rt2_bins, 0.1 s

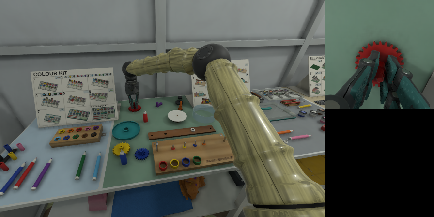R 936 -6 832, -1 1 -100, 4 100 1, 13. Base. Camera 138 -19 1304, 82 -18 -54, -21 -98 0

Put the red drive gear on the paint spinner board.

0 123 126 143 128 128 126 255 128 128 128
